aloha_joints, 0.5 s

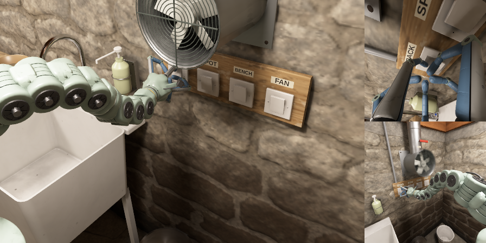R joints 23 22 22 19 139 17 41, 681 -526 1146, 87 -49 -4, 24 49 -84, 11, tips 0 4 189, 15 -5 133, 9 13 133, -9 13 133, -15 -5 133. Torso joints 224. Camera -447 -392 1697, 82 -11 -56, -15 -99 -3
[0.394, 0.381, 0.376, 0.326, 2.421, 0.297, 0.712, 0.06, 0.000, 0.004, 0.189, 0.015, -0.005, 0.133, 0.009, 0.013, 0.133, -0.009, 0.013, 0.133, -0.015, -0.005, 0.133, 0.224]

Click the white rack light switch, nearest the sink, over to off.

[0.438, 0.352, 0.388, 0.376, 2.434, 0.321, 0.575, 0.07, 0.000, -0.007, 0.195, 0.015, -0.005, 0.133, 0.009, 0.013, 0.133, -0.009, 0.013, 0.133, -0.015, -0.005, 0.133, 0.224]
